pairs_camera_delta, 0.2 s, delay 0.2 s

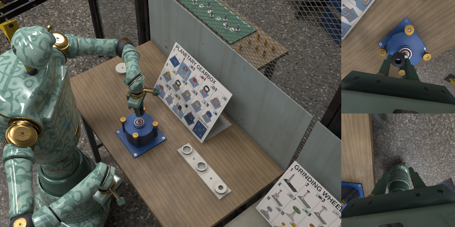R -227 335 1425, 1 60 80, -56 67 -49, 55. L -141 -13 1688, 3 60 80, -28 77 -57, 35. Base. Camera 1511, 0 -60 -80

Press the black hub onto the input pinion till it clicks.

R: position x=+0 y=+0 z=+0 rotation rx=+0.1 ry=+0.0 rz=+0.0 | L: position x=-4 y=+18 z=-16 rotation rx=-0.4 ry=+0.0 rz=-0.1 grip=-11 | base forward=+0 left=+0 turn_left=+0.0
